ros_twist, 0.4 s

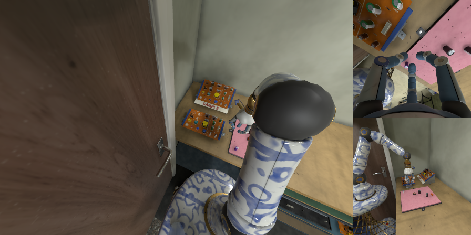R 468 33 97, -1 1 -100, 21 -98 -1, 22, tips 0 -19 147, 17 9 147, -17 10 147. Base. Camera 6 183 678, 53 25 -81, 43 -90 0

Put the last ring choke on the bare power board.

twist: {linear: {x: 0.035, y: -0.190, z: -0.039}, angular: {x: 0.01, y: 0.01, z: -1.35}}
gripper: {position: 0.022}
thumb: {thumb_x: 0.000, thumb_y: 0.000, thumb_z: 0.000}
index: {index_x: 0.000, index_y: 0.000, index_z: 0.000}
middle: {middle_x: 0.000, middle_y: 0.000, middle_z: 0.000}
cmd_vel: {linear: {x: 0.000, y: 0.000}, angular: {z: 0.000}}
